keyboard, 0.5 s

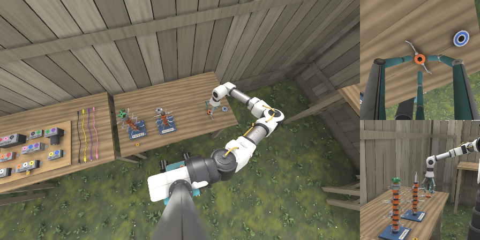R 269 1103 516, 0 100 0, 74 0 -68, 52, tips 0 -32 199, 28 16 200, -28 16 199. Base. Camera 1164, 0 93 36, 100 1 0

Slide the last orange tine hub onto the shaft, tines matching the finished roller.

> a1 f18 s1 x1
